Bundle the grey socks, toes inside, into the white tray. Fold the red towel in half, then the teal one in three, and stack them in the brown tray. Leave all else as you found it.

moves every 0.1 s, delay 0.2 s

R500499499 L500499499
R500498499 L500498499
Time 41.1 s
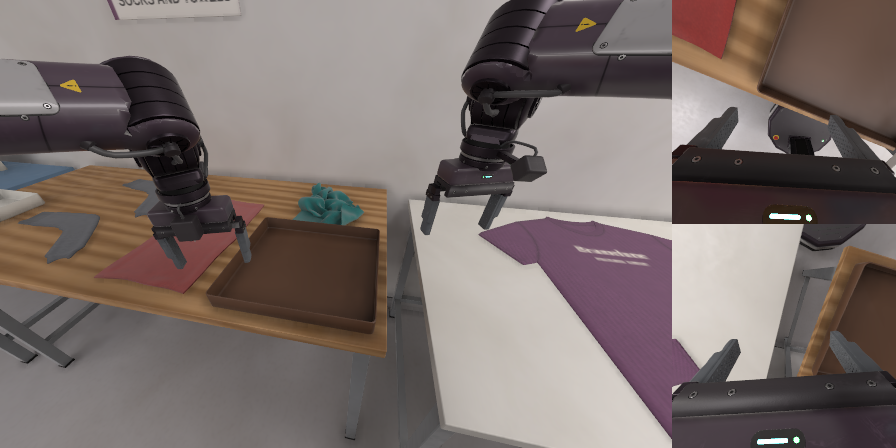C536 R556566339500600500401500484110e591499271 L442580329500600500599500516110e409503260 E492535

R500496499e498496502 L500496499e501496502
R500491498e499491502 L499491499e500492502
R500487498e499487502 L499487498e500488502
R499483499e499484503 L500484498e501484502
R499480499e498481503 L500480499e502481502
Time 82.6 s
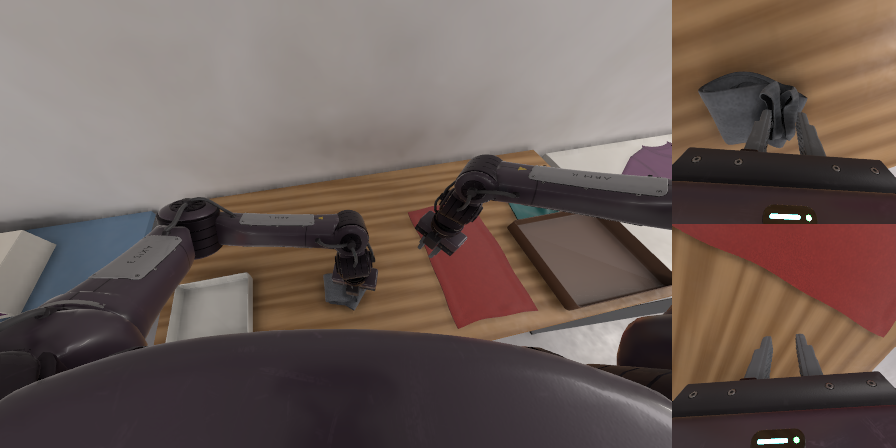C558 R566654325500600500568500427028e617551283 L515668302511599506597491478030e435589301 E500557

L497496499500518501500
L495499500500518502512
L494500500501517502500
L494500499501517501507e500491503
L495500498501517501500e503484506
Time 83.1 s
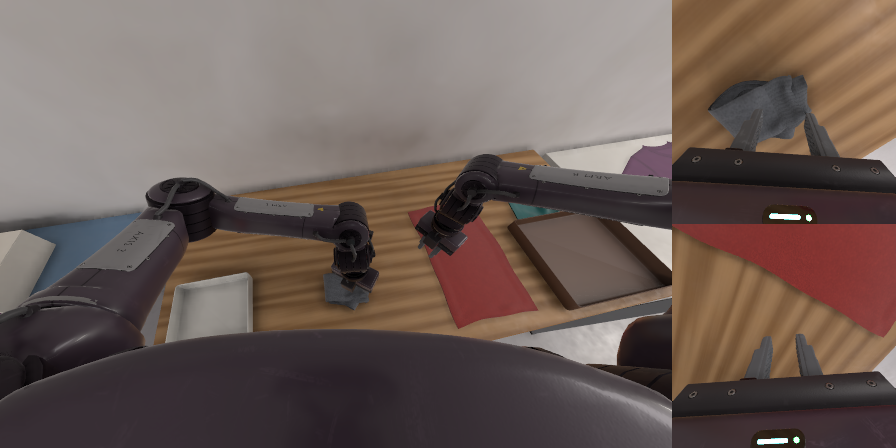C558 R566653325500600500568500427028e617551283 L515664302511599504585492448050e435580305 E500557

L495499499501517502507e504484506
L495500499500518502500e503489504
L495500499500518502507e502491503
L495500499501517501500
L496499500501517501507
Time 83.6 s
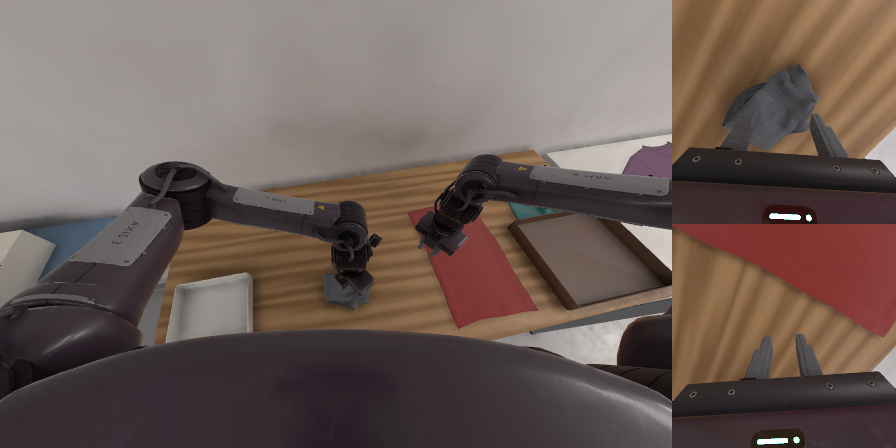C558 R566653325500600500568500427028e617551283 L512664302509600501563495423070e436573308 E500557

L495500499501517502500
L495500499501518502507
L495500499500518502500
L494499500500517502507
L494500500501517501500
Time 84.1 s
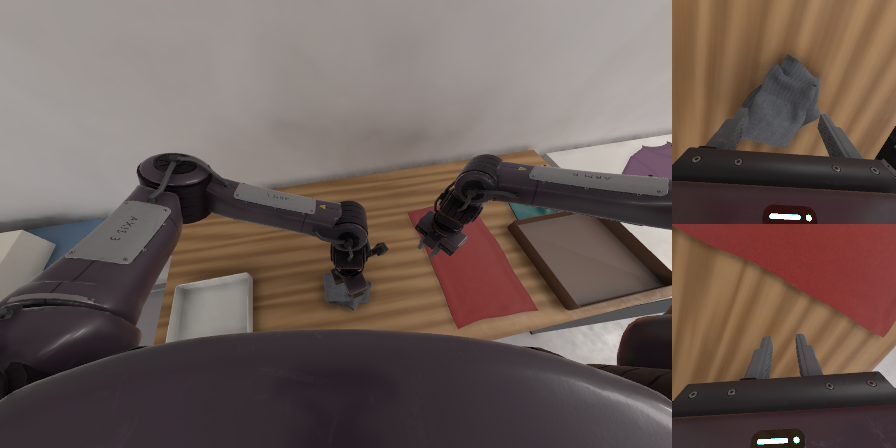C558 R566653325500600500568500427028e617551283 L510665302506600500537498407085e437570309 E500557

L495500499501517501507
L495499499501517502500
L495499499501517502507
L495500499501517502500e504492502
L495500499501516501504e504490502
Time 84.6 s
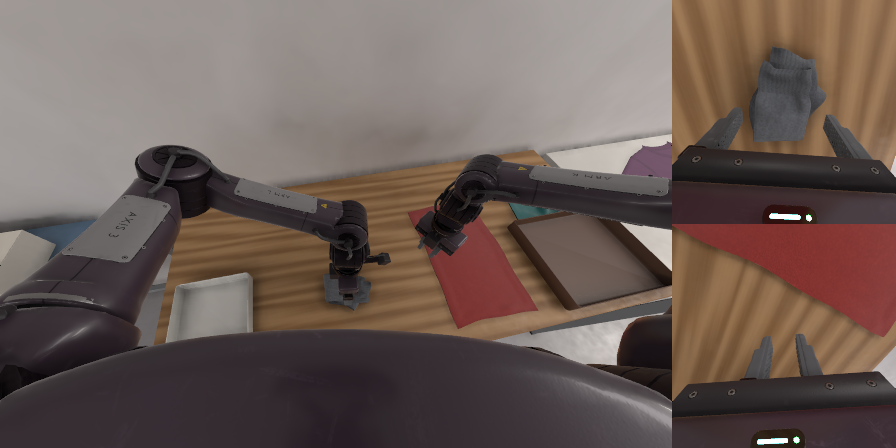C558 R566653325500600500568500427028e617551283 L508665302502600500501500400105e438567309 E500557

L496500500500513501500e502495501
L497500500500509501500e502499500
hold
hold
hold
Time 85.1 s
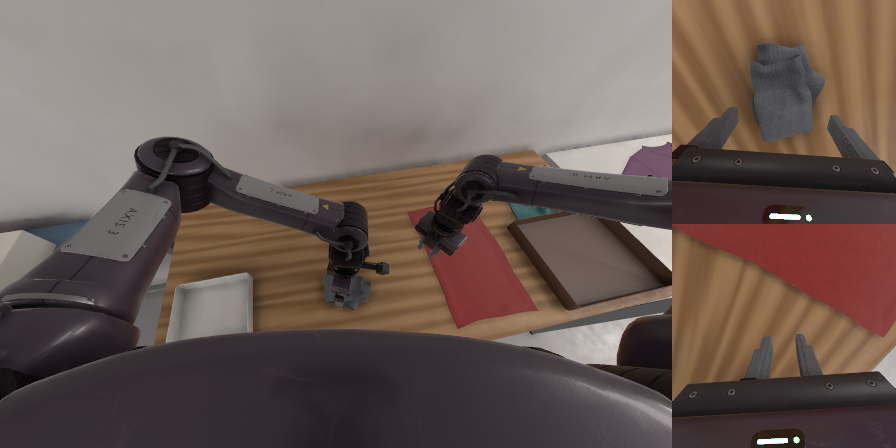C558 R566654325500600500568500427028e617551283 L506665303500600500477500403110e440565310 E500557

L502510497
L504522495
L504526495
L503525497
L501523498
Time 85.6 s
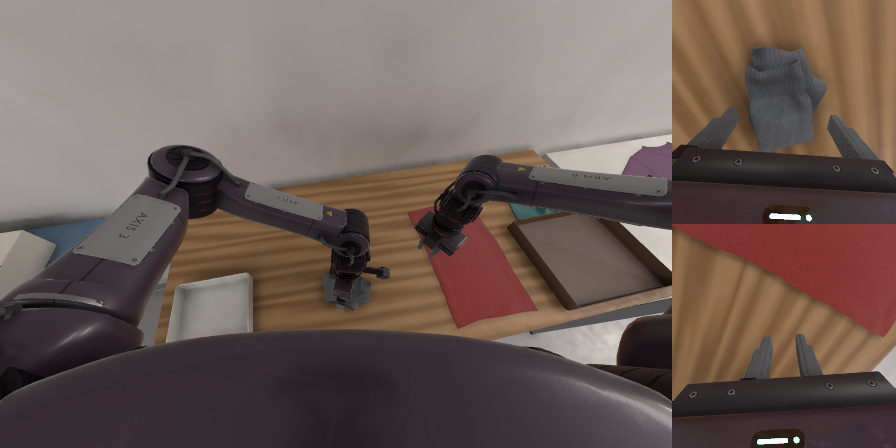C558 R566654325500600500568500427028e617551283 L507672302500600500477500403110e442568310 E500557

L500519498
L499510499
hold
L499499499
L499499499500500500460
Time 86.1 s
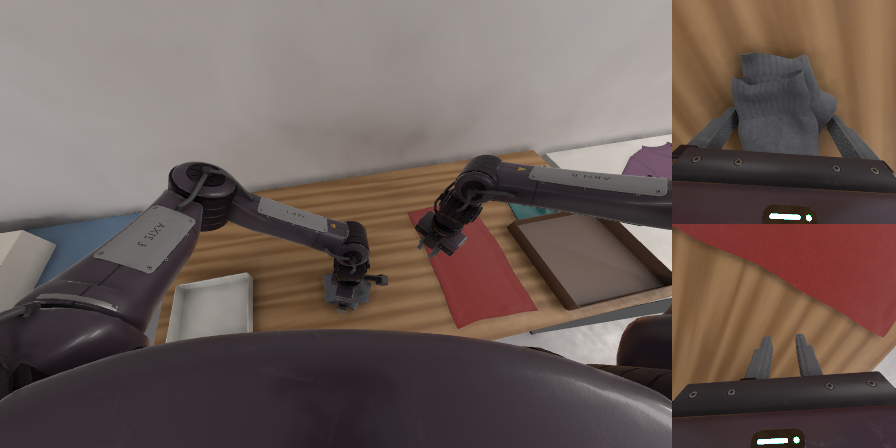C558 R566654325500600500568500427028e617551283 L508681301500600500478500403110e444574308 E500557

L499500499500500500460
L499500499500500500460
hold
L499499499500500500460
L499499499500500499460
L499499499500500499490
L499499499500500500490
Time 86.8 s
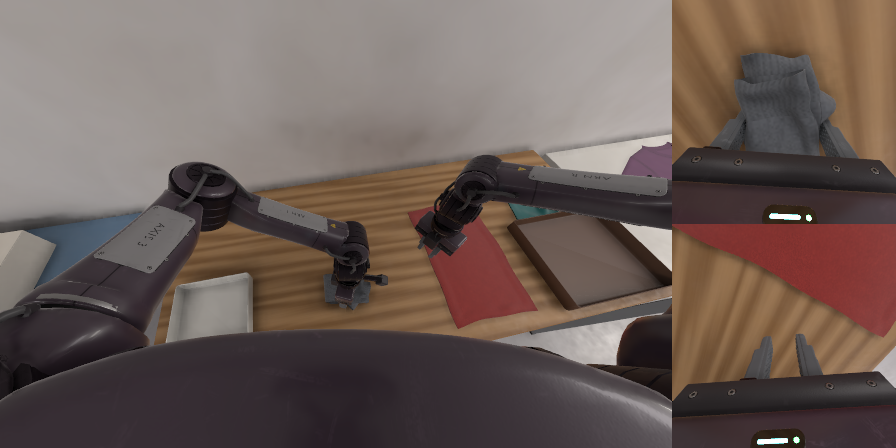C558 R566654325500600500568500427028e617551283 L508681301500600500477500403072e445574308 E500557

L499499499500500500490
L499500499500500500490
L499500499500500500490
L499499499500500500490
L499499499501500500490e503497501
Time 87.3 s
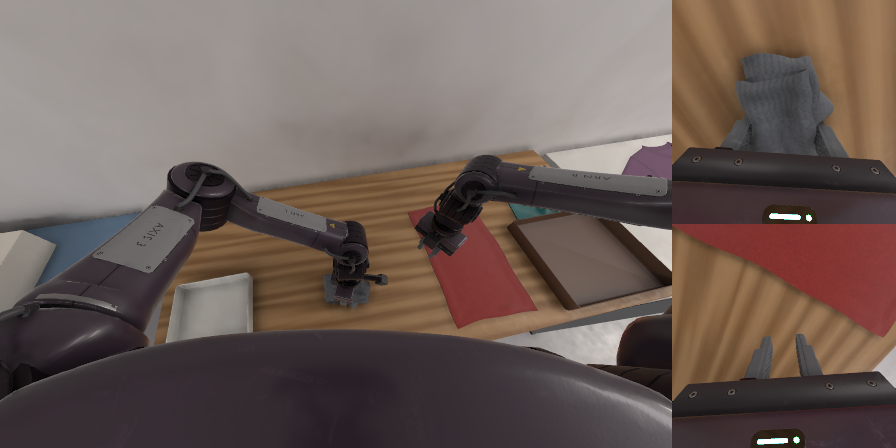C558 R566654325500600500568500427028e617551283 L508681301500600500478500403064e444574308 E500557

L499500499501500500490
L500500499500500500490
L500499499500500500490
L499499499500500500490
L499499499500500500490
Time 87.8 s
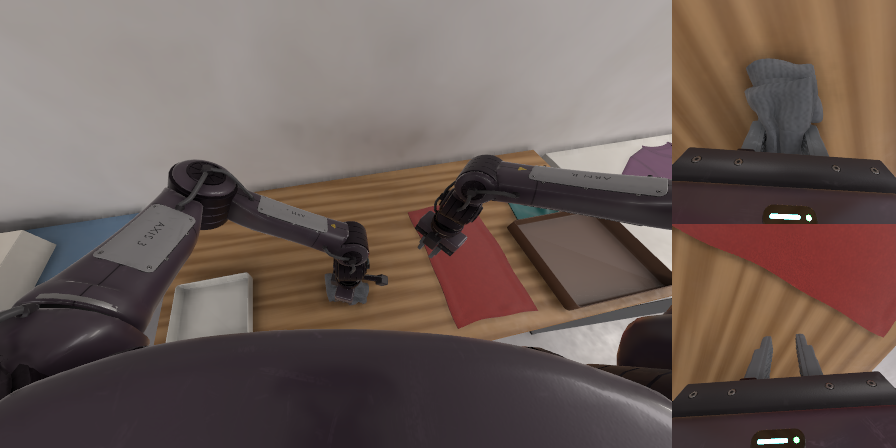C558 R566654325500600500568500427028e617551283 L508681301500600500478500403034e445574308 E500557

L499500499500500500490
L499500499500500500490
L499499499500500500490
L499499499500500499490
L499500499500500499490
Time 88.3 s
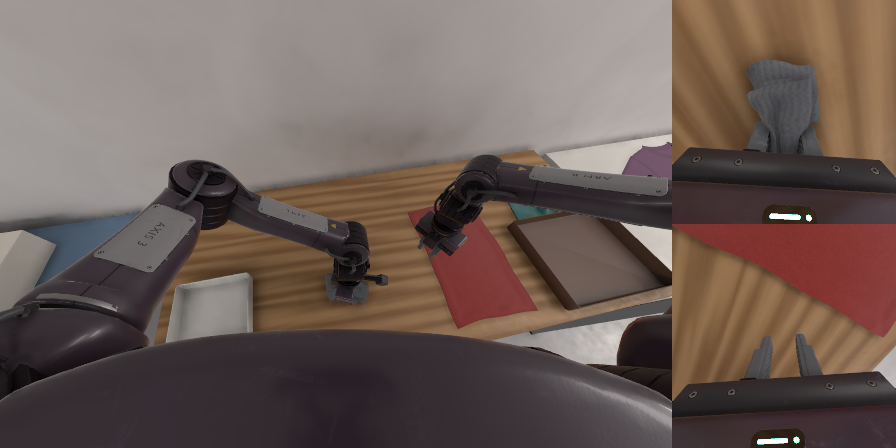C558 R566654325500600500568500427028e617551283 L508681301500600500478500403026e445574308 E500557

L499500499500500500490
L499500499500500500492
L499499499500500500492
L499499499500500500492
hold
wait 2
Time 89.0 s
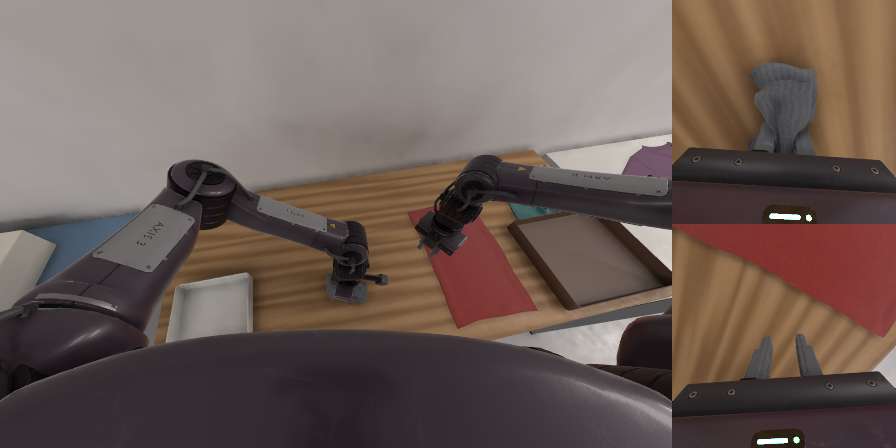C558 R566654325500600500568500427028e617551283 L508681301500600500478500403016e444573308 E500557

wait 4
L492486497
L484471496
L477461495
L472459493e472472503
L464464492499498502500
L456473491498497504500
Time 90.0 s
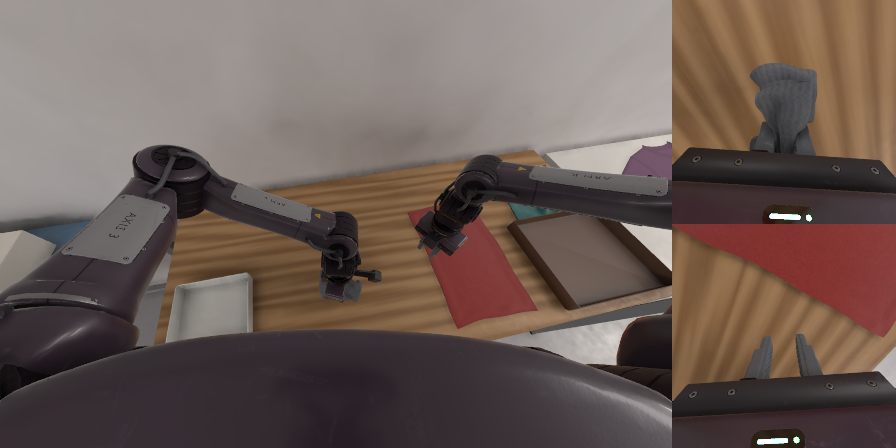C558 R566654325500600500568500427028e617551283 L501668299501600500478501403016e437567309 E500557

L450484490498496505500
L447493489498495505500
L446498489497495505500
L446500489497495505500e461491483
L446500489497495505500
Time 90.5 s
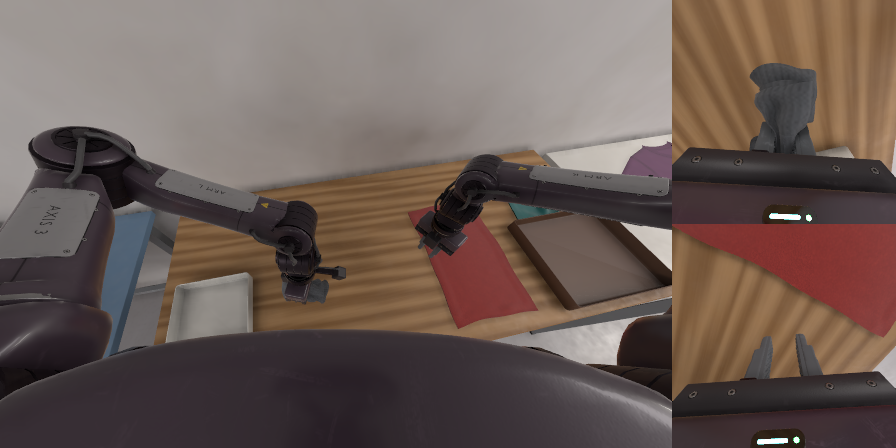C558 R566653325500600500568500427028e617551283 L476657294494600497485496401016e416557306 E500557

L447500488497495506500
L447500488497495506500
L446500489498494506500
L446500489498494505500e466492467
L448501489497495505500
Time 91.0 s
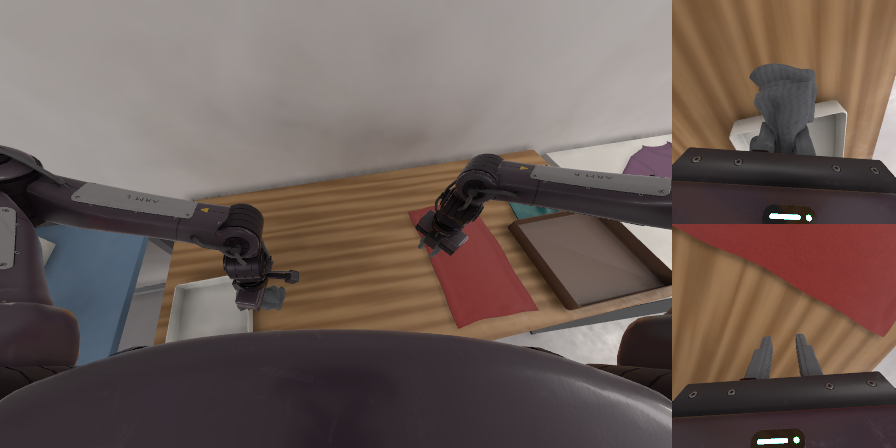C558 R566653325500600500568500427028e617550283 L446657288485598490495490401015e395554293 E500557

L454505490497496504500
R500500499 L461510492498496502500
L468516493498497500500
L473522494498498498500e487510474
L478527495498498496500e490515476
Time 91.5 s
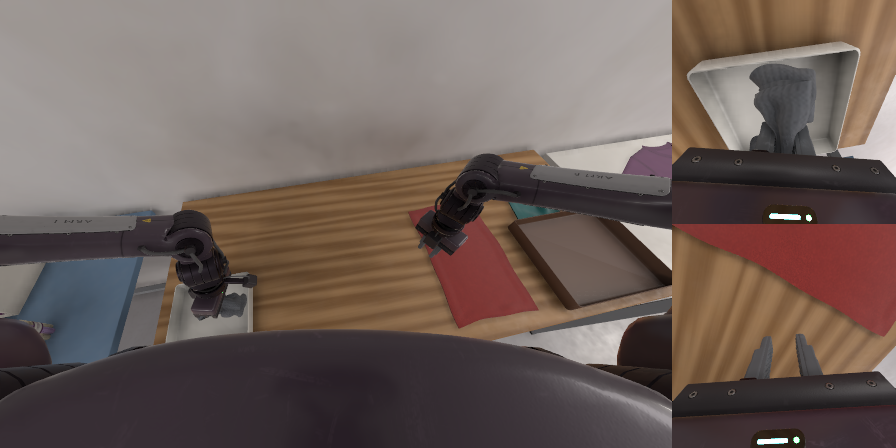C558 R566653325500600500568500427028e618550283 L422661283480597484504485401015e380552273 E500557

L482529495497498495500e493516481
L486528496498499495500e497514488
L489524497499499496540
L494514499499499498540
L498504499500500499540
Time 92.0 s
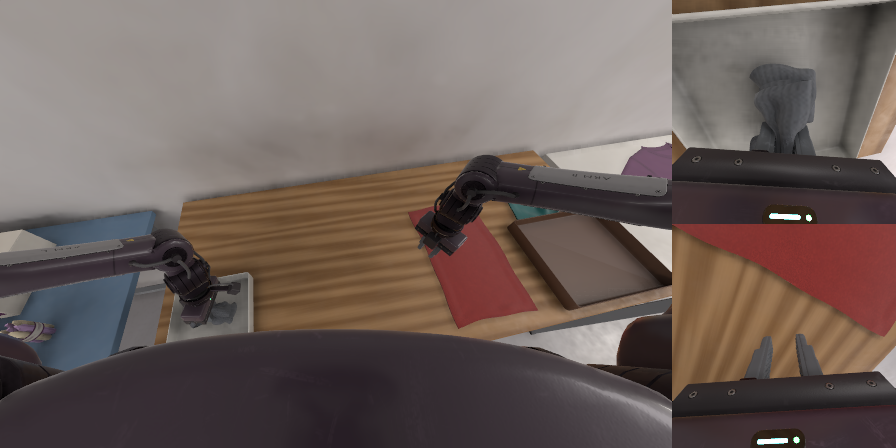C558 R566654325500600500568500427028e618551284 L411677281489597479505480402015e375560261 E500557

L500500499500500500540
L501499499500500500540
L501500499500500500540
L500501499500500500535
hold
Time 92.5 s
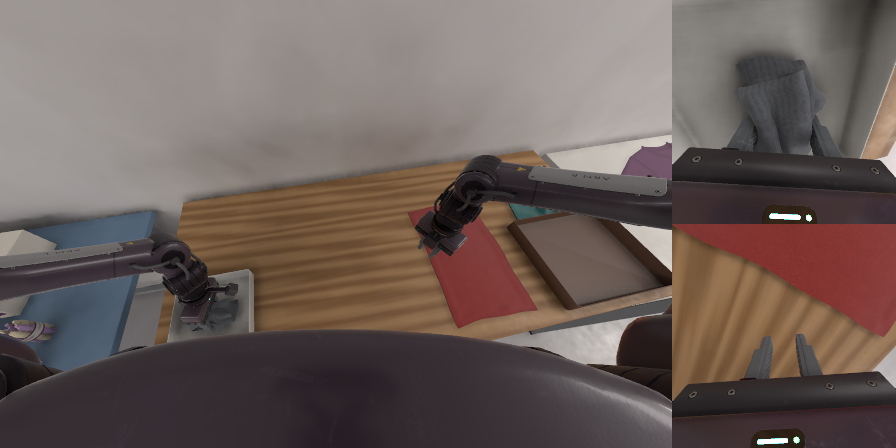C558 R566654325500600500568500427028e617551284 L410678281490597479505479402058e374561261 E500557

L499503500
hold
hold
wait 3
L499495500503500504500
L499485500507500508500
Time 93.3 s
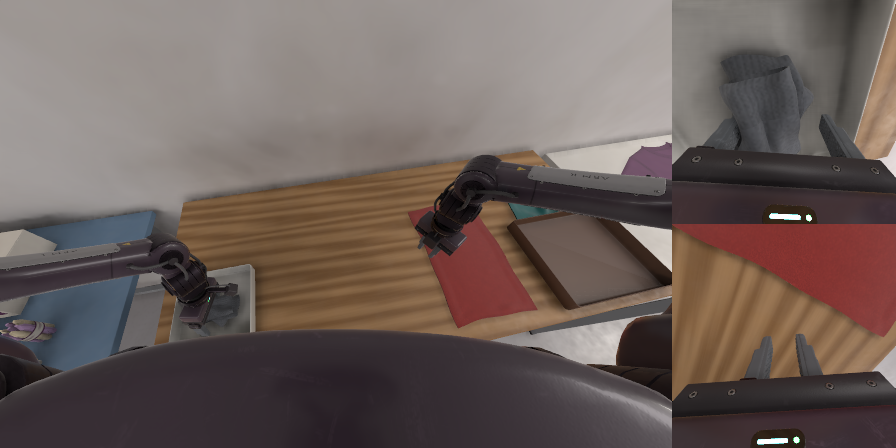C558 R566654325500600500568500427028e617551284 L410678281490598480504480402088e374560260 E500557

L500476498510501510500
R500499498501501500500 L501471498512501511500
R498499497 L502469499514501512500
R492501497500502500504 L504471502513502511493
R474504496500507500500 L509481511508502506500
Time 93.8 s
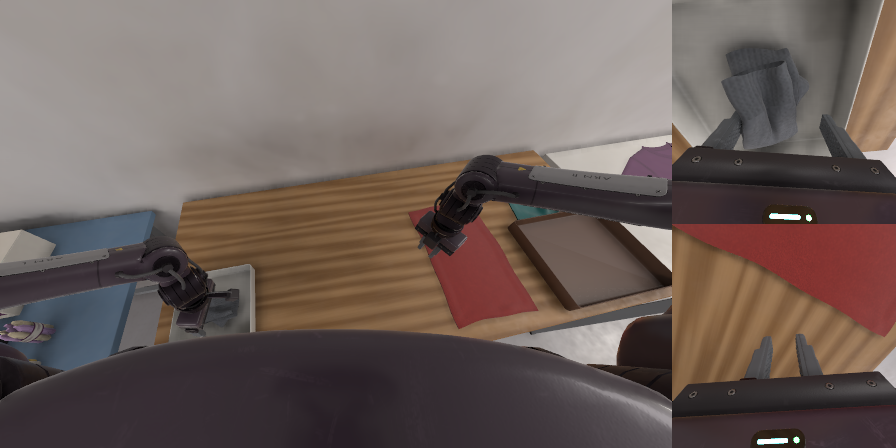C558 R566654325500600500567500426028e618551283 L410669280476597494505495400090e373558255 E500557

R456507495500512500507e476505529 L513492519504501499488
R447508494500514500500e469506533 L515500522500501495500
R446507492500515500503 L516504522498501493482
R447507491500515500500 L516504520498502493500
R448507492501515500504 L517503520498502493494e504498513
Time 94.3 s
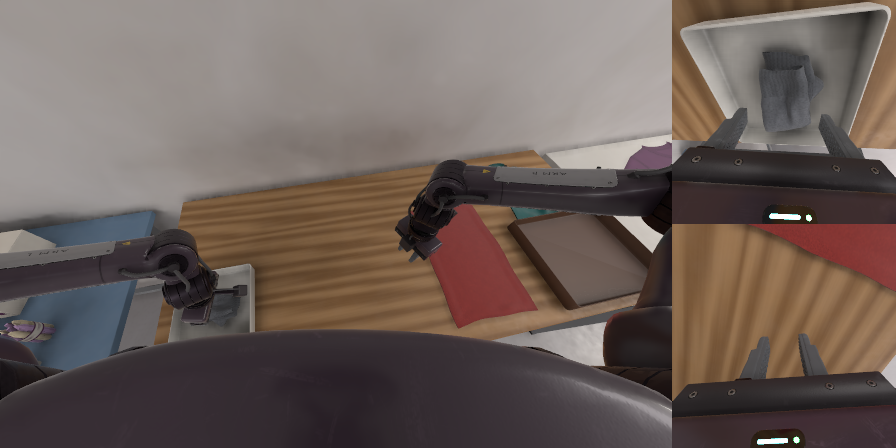C558 R549656323500600500555500417035e608553294 L415660288470595508503509400080e374558261 E500557

R448508492501514500500 L518504520498501492500e506497514
R448508492500514500503 L518504521498501492494
R448508492500515501500 L517504521498501493500
R448507493500515501503 L517504521498501493494
R448507492500514500500 L517503520498501492500
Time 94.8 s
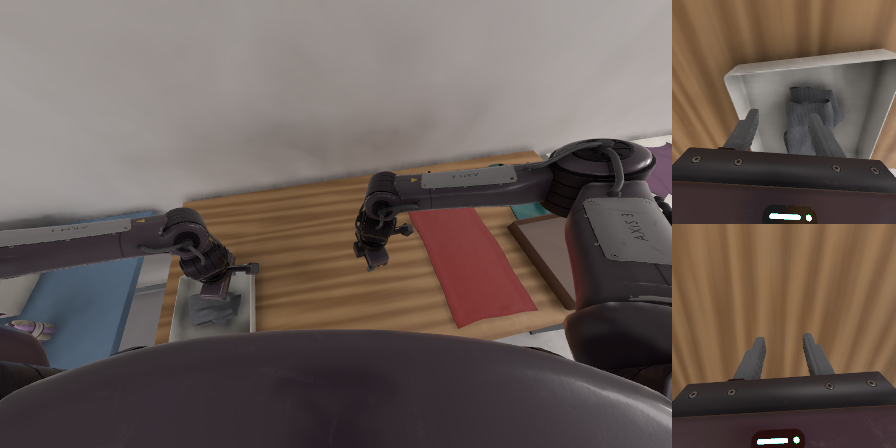C558 R520661318501600500530500405045e586561307 L424663300484599504501504400060e378558268 E500557

R450507492501514500500e449511507 L517503520498501492496
R456506493501512501500e457509503 L515503517499501494500
R467505495500509501500 L512502513499501495500
R483502497500505500500 L508500507
R496500498501502500503
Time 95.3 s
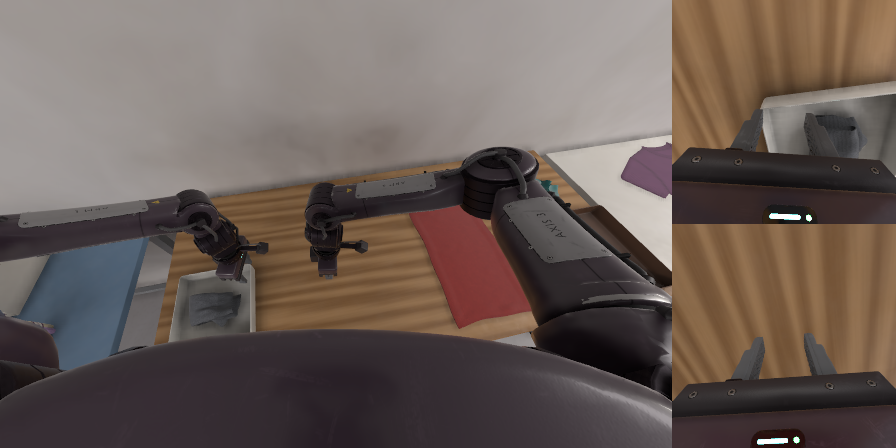C558 R493665314500600500504500400048e561568311 L433666311498600501499501400050e382559275 E500557

hold
hold
hold
hold
hold
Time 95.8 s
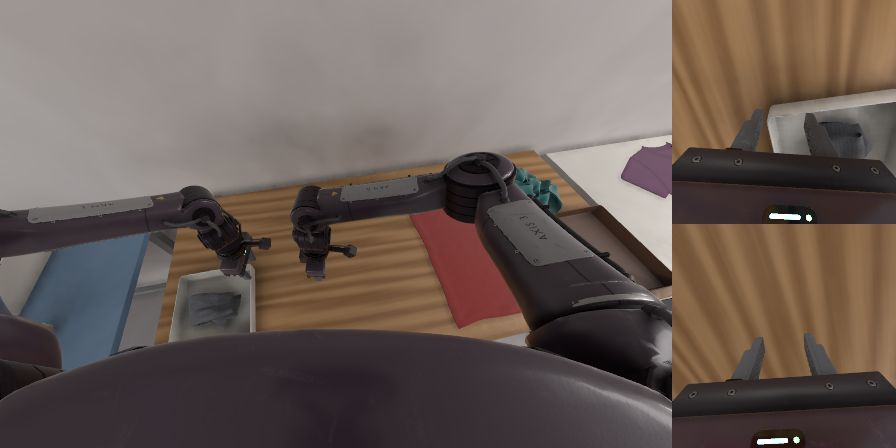C558 R488666313500600501499501400048e556570311 L435666313500600500499500400050e382559276 E500557

hold
hold
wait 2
R503500499 L502499499
hold
L502499499
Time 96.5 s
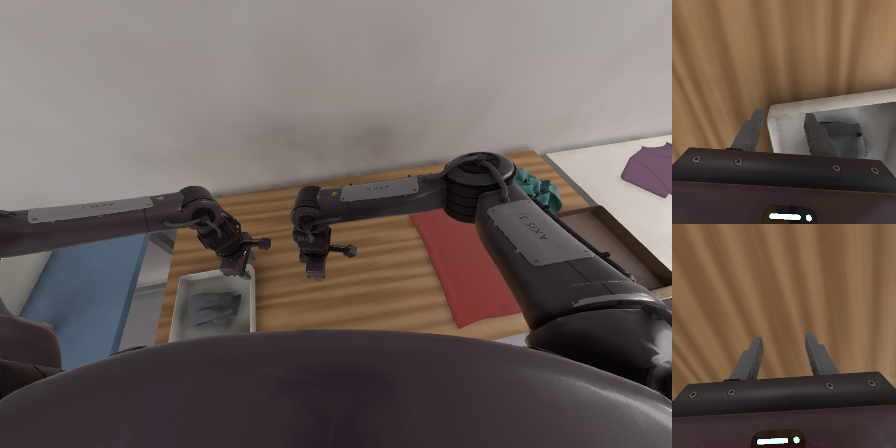C558 R488666313500600501499501400051e556570311 L435666313500600500499500400050e382559276 E500557

R501499499
hold
hold
B500497500
B501492501
B501485503
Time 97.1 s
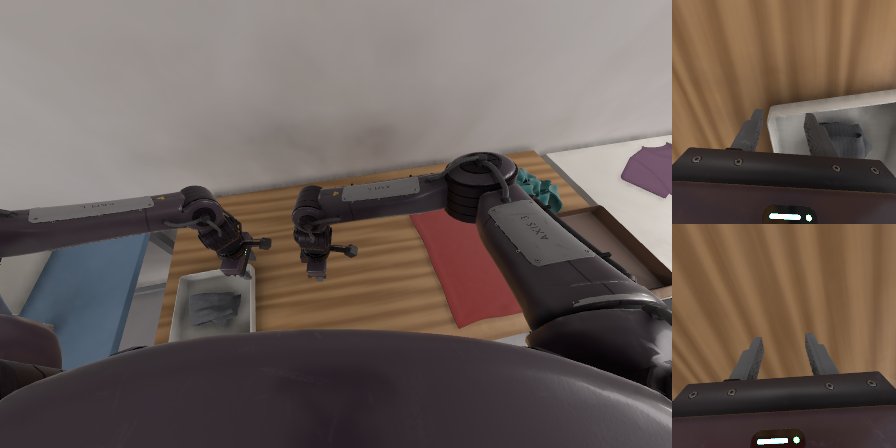C558 R488666313500600501499501400051e557570311 L435666313500600500499500400050e382560276 E500557

B502479504
B502472505
B503466506
B503460507
B503454508
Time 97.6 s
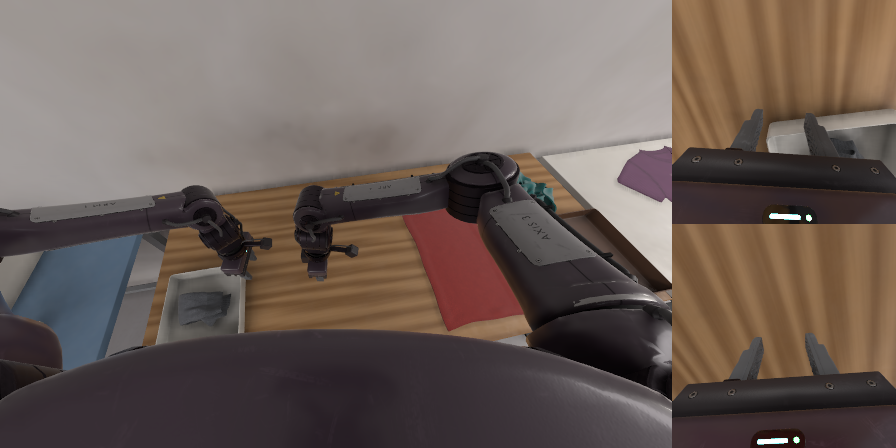C558 R489666313500600501499501400051e556570311 L436666313500600500499500400050e382560277 E500557

B504449509
B505445510
B505442510
B505438510
B505435511
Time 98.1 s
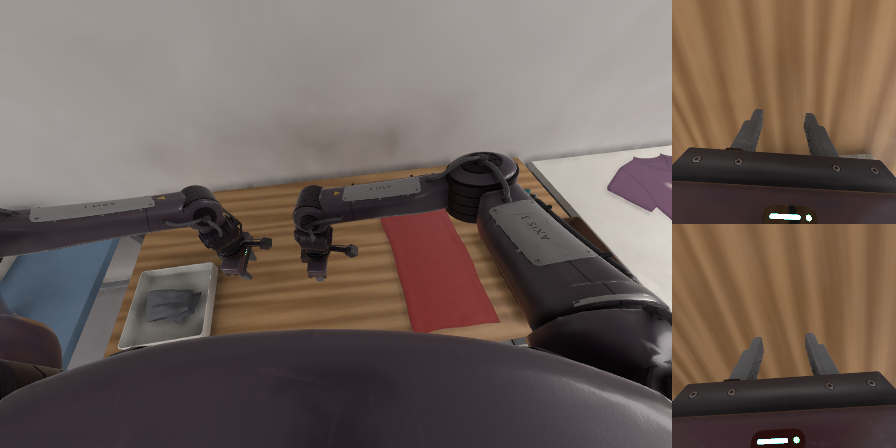C558 R489666313500600501499501400051e557570311 L436666313500600500499500400050e383560277 E500557

B506432512
B506430512
B506429513
L501499499 B506429513
B506430512
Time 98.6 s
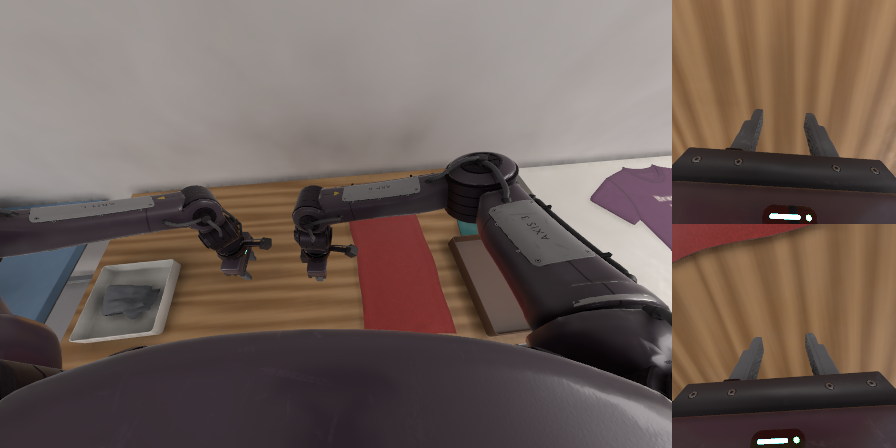C558 R488666313500600501499501400051e553570311 L435666313500600500499500400050e379560277 E500557

B506430512
B506430512
B506432512
B505436511
B505439511
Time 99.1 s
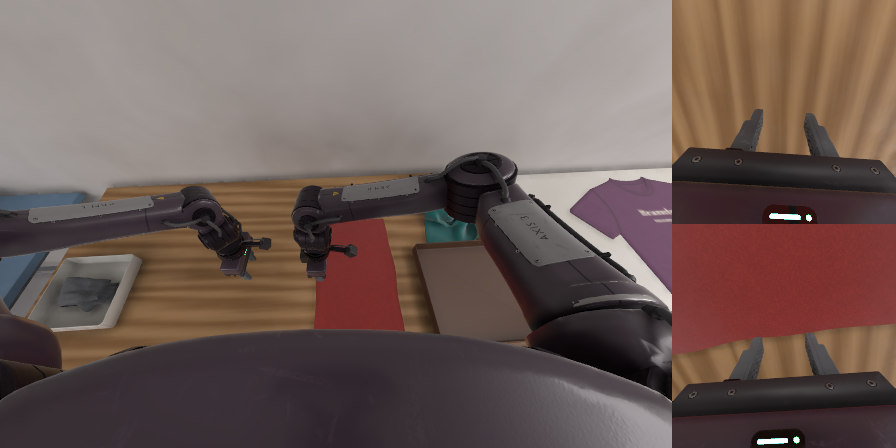C558 R488666313500600501499501400051e553570311 L435666313500600500499500400050e379560276 E500557

B505442510
B505446510
B504451509
B503456508
B503462506
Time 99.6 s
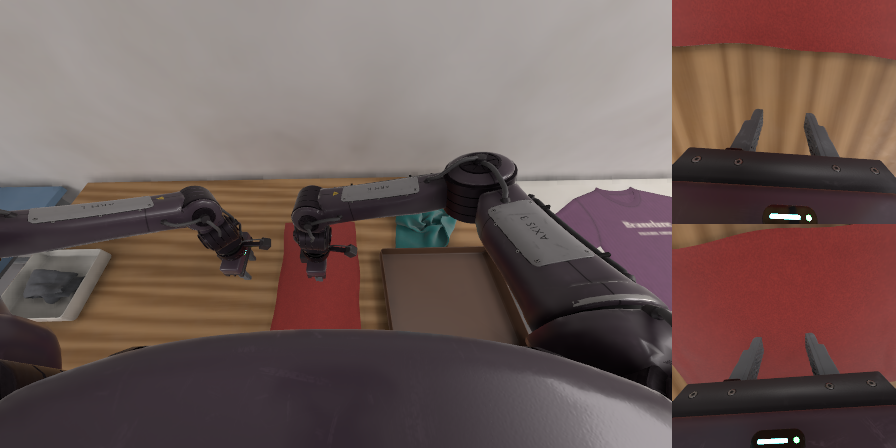C558 R488666313500600501499501400051e553570311 L435666313500600500499500400050e379560276 E500557

B503468505
B502474505
B501480504
B501487502
B501494501
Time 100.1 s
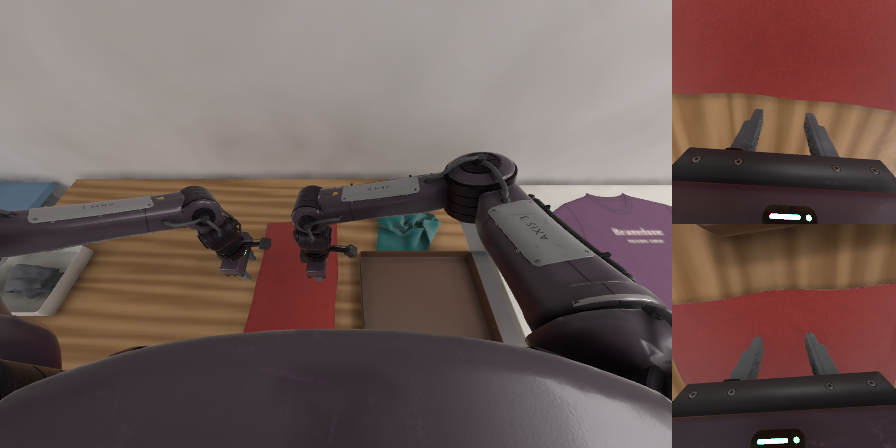C558 R488666313500600501499501400051e555570311 L434666313500600500499500400050e380559276 E500557

hold
hold
hold
hold
hold
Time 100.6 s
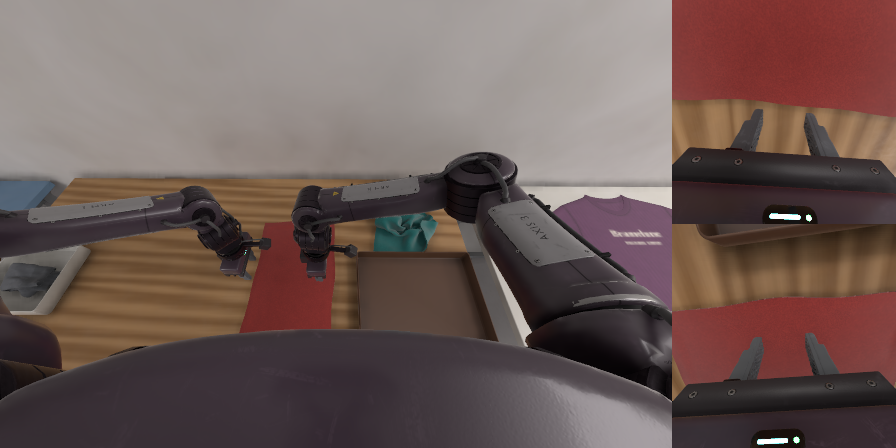C558 R488666313500600501499501400051e557570311 L435666313500600500499500400050e383559276 E500557

hold
hold
hold
R501501499 L501501499
R506510498500499500500 L505510496500499500500
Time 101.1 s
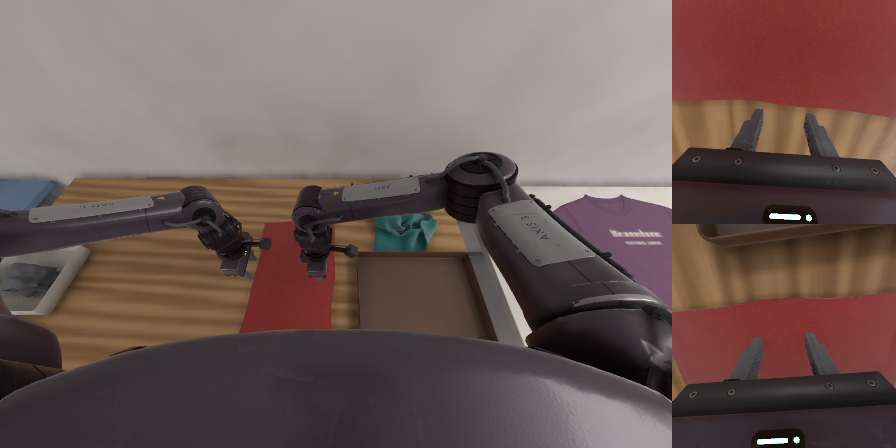C558 R488666313500600501499501400051e556570311 L435666313500600500499500400050e382559276 E500557

R512520497500498500500 L509520494500498500500
R513525497500498501500 L510525494500498501500
R512525497500498501500 L509524495500498500500
R508521498 L506521496
R504517498 L503517497
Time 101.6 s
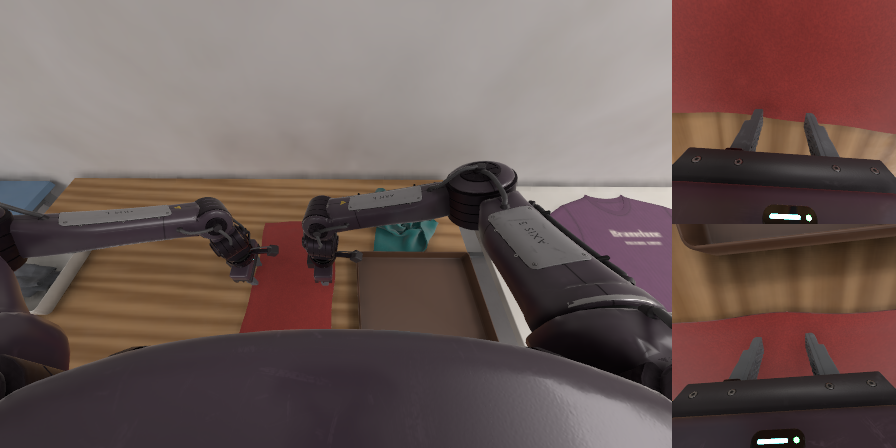C558 R492675312500600500501500400051e559574310 L438675312500600500502500400050e385563279 E500557

R501509498 L501509498
R501502498500500500497
R501502499500500500490 L501502499500500501490
R501502499500499500490 L501502499500500501490
R501502498500500500490 L501501499500500500490
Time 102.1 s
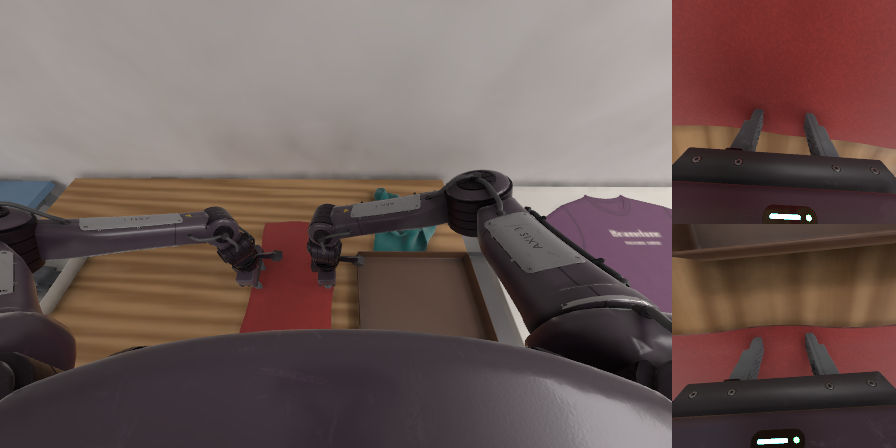C558 R494680313500600501502501400051e560577309 L439681311500600500502500400050e387567281 E500557

hold
R501502499500500500490 L500502499500500500490
R501502499500500500490 L500502499500500500490
R501502499500500500490 L500501499500499500490
hold
L500502499500500500490
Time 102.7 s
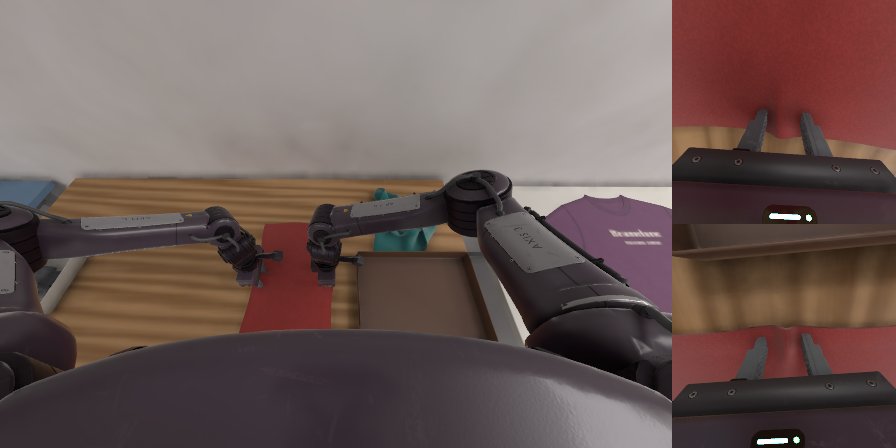C558 R493680313500600501502501400041e559577309 L439681311500600500502500400040e387567281 E500557

R501502499500500500490 L500501499500500500490
R501502499500500500490 L500501499500500500490
R501502499500500500490
L500502499500500500490
R501502499500500500490 L500502499500500500490
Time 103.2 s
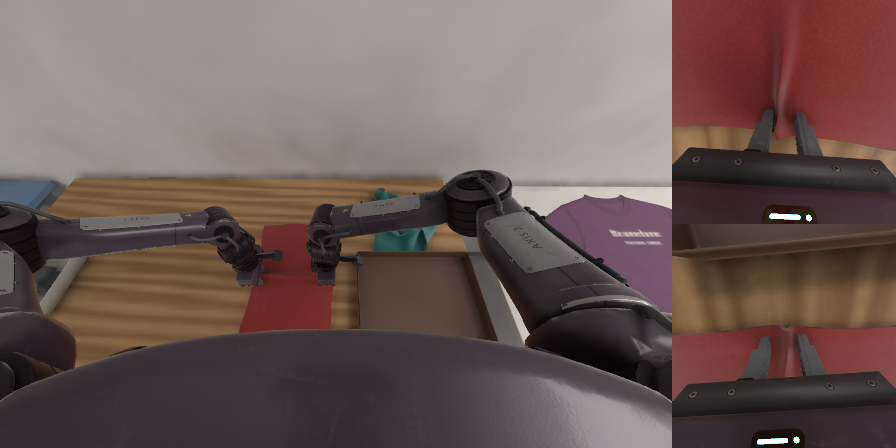C558 R493680313500600501502501400032e559577309 L439680311500600500503500400021e387567281 E500557

R501502498499500500490 L500501498500500501490
R501502498499500500490
R501502499500500500493 L500502499500500500493
R501502499500500500494 L500502498500500500493
L500502498500500500493
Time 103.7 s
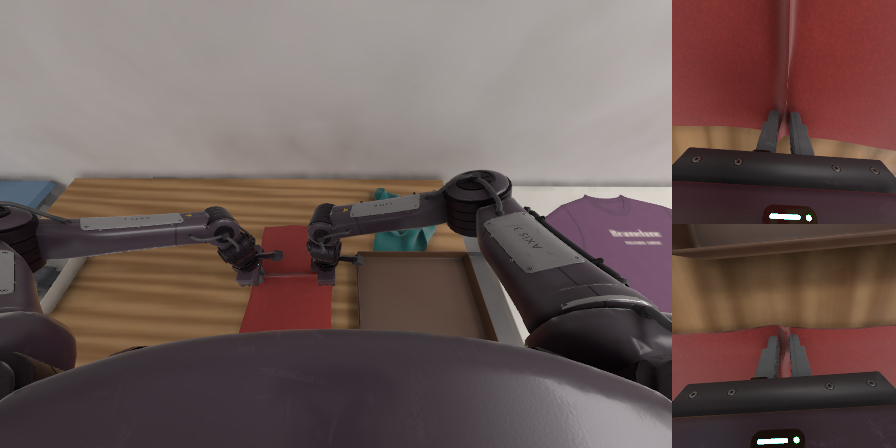C558 R493680313500600500502500400012e559577309 L439680311500600500502500400013e387567281 E500557

hold
L500502499499500500495
hold
L500502498
hold
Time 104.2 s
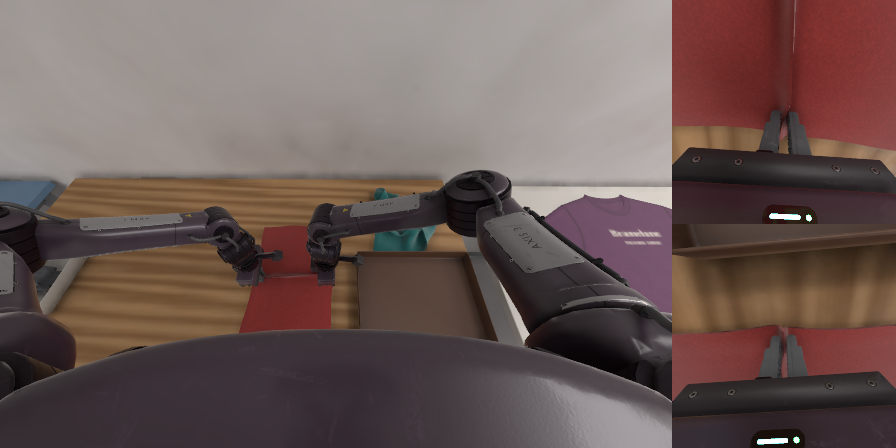C558 R493680313500600500503500400007e559577309 L439680312500600500502500400009e387567281 E500557

hold
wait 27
R501485499501500501500 L500485498502500500500
R501466499502500503500e514481505 L501467499503500500500e491483493
R500452499503500505490e519474506 L502453499504500500500
R501446498503501505500e521475504 L503445498504500501500
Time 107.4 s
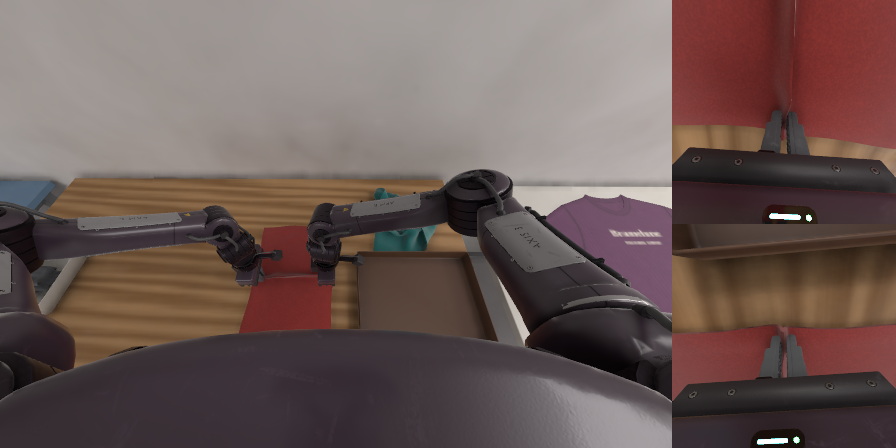C558 R493678312499600500503500400006e560576309 L439678311500600501502501400006e386566280 E500557

R502444500503501505500e520472503 L504443499504500500500
R504444503503500505500e518460503 L505444503505500499500
R507446507505500505500e521460500 L508445507506500497500
R511446511507501505500 L513446511507499496500
R517448515509501505500e527461491 L518448515508499494500
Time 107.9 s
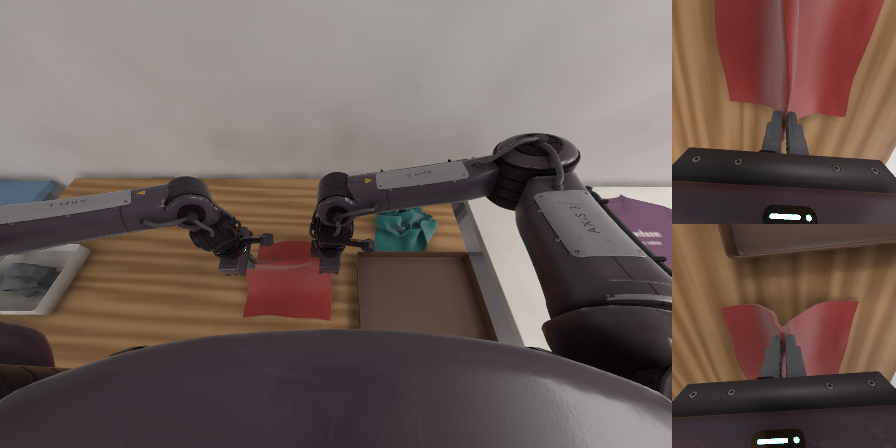C558 R494649313489599506501506400005e571559312 L441649312501600509503509400005e379555272 E500557

R522451517510501505500e532460486 L522450518509500493500
R528455518510502503500e536470482 L528454519509500493500
R534460518509502502500 L534459519508499494500
R541469518507501499500 L542468519507499496500
R549479517506501497500e536486472 L550478517505500497500e529480539
